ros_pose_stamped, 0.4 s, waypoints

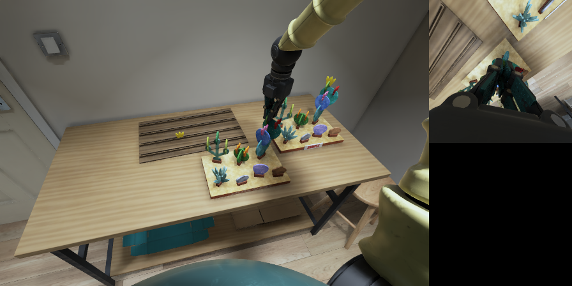R 643 -429 228, 0 0 -100, -91 -41 -1, 4. Base. Camera 127 -28 701, 66 -23 -71, -33 -94 0
pose: {position: {x: 0.6429, y: -0.4295, z: 0.2281}, orientation: {x: -0.840, y: 0.542, z: -0.001, w: 0.003}}
gripper: {position: 0.0041}
base: {forward: 0.0000, left: 0.0000, turn_left: 0.000}

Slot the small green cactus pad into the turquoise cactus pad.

pose: {position: {x: 0.6431, y: -0.4288, z: 0.2281}, orientation: {x: -0.840, y: 0.542, z: -0.001, w: 0.003}}
gripper: {position: 0.0161}
base: {forward: 0.0001, left: 0.0001, turn_left: 0.000}
